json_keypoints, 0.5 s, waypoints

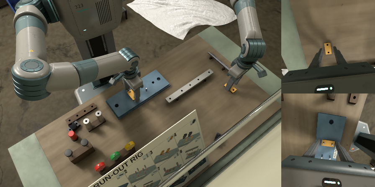R 450 14 51, 0 -1 -100, -99 -15 0, 71. L 627 458 43, 0 -1 -100, 22 -98 1, 46. Base. Camera 959 -162 977, -46 20 -87, 45 89 -4
{"right": {"points": [450.0, 14.4, 171.4, 495.1, 20.8, 51.3, 404.8, 6.6, 51.4]}, "left": {"points": [627.7, 458.9, 163.1, 634.3, 425.9, 43.3, 620.1, 490.2, 42.9]}, "base": [0.0, 0.0, 0.000]}

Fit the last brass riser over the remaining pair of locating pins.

{"right": {"points": [453.7, -30.3, 221.5, 499.5, -36.1, 101.6, 408.2, -32.0, 101.4]}, "left": {"points": [627.1, 458.6, 146.5, 631.2, 440.0, 26.5, 623.5, 477.0, 26.5]}}
